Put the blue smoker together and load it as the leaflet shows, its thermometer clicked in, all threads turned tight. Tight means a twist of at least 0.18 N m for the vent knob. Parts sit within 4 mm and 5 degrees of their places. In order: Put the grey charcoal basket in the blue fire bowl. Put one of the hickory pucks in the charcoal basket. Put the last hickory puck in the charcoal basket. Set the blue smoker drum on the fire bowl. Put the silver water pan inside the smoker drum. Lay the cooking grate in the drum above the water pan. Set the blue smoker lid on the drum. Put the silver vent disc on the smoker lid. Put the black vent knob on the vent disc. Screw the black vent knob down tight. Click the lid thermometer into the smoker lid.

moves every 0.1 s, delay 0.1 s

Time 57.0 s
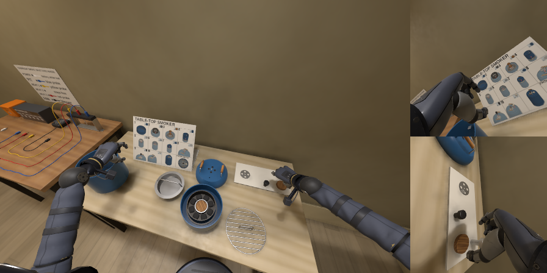C542 R606668350538589524447500585047t515504624i515589626m506544574r490540566l479539560e626595250 L403624359506582557492558419025t515481624i515426625m506457574r490460566l479461559e406626238 E506543

R507511502
R502503501
hold
hold
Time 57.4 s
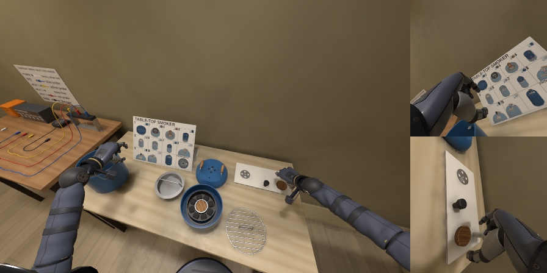C542 R609672351539589523449500586047t515504624i515589626m506544574r490540566l479539560e625596250 L403624359506582557492558419025t515481624i515426625m506457574r490460566l479461559e406626238 E506543

hold
R499512499
R499523499500501499500
R499526499
R499520500500500500500
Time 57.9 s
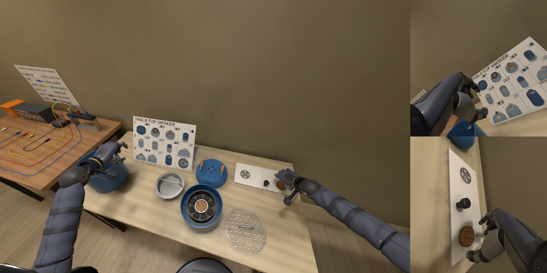C542 R609678351540589523450500587047t515504624i515589626m506544574r490540566l479539560e622601251 L403624359506582557492558419025t515481624i515426625m506457574r490460566l479461559e406626238 E506543

R500512499
hold
hold
Rt500504500i500497500
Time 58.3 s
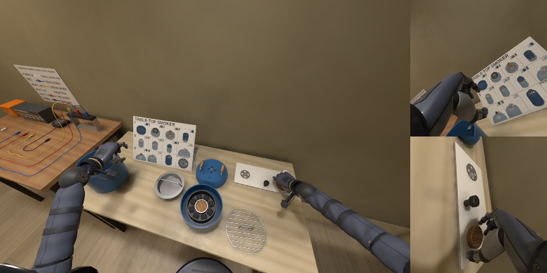C542 R609683351539589523450500586047t515504624i515589626m506544574r490540566l479539560e621602251 L403624359506582557492558419025t515481624i515426625m506457574r490460566l479461559e406626238 E506543

Rt500505500i500496500
Ri500496500
Rt500504500i500496500
Rt500504500i500496500
Rt500504500i500496500
Rt500504500i500495500
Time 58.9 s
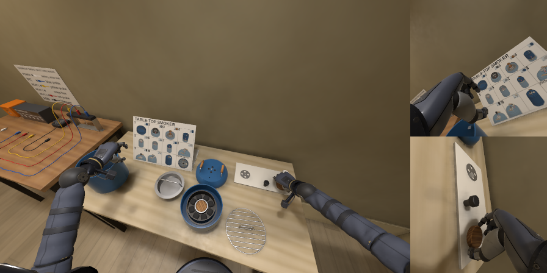C542 R609683351539589523450500587036t515512624i515582626m506544574r490540566l479539560e621602251 L403624359506582557492558419025t515481624i515426625m506457574r490460566l479461559e406626238 E506543

Rt500503500i500495500
Rt500503500i500495500
Rt500499500i500499500
Rt501506499i501494499m500500499r500500499l500501499
Rt501513498i501487498m500500497r500500497l501500497
R500499500t501518497i502483497
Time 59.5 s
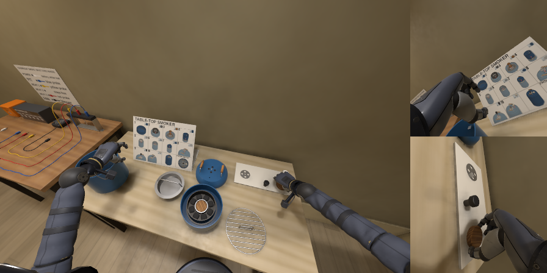C542 R609682351539589523450500587032t515514624i515578625m506544573r490540565l479539559e621602251 L403624359506582557492558419025t515481624i515426625m506457574r490460566l479461559e406626238 E506543

R500492500m500500497r500500497l501500497
R500484500t501518498i502482497m500500497r500500497l501500497
R500477500m500500497r500500497
R499476500m500500497r500500497l500500498
